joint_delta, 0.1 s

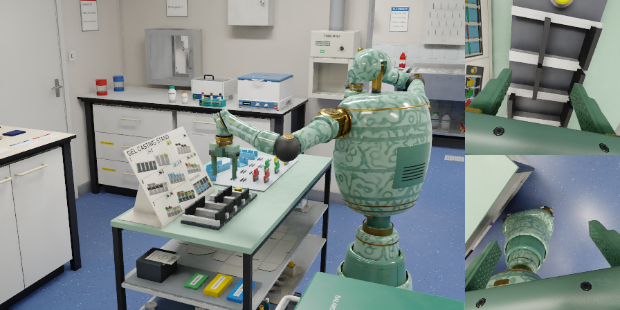R joints 118 51 -89 115 -113 123 -156, 409 -216 237, 0 0 -100, 0 -100 0, 110. L joints 111 118 -92 105 131 -127 -27, 214 626 127, 0 0 -100, -85 -53 0, 74. Torso joints 329. Base. Camera -1421 1541 741, 83 -48 -28, -50 -86 0

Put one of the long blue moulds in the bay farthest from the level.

R497500500500499497501500 L487435487520495541555500 T502 B500500500
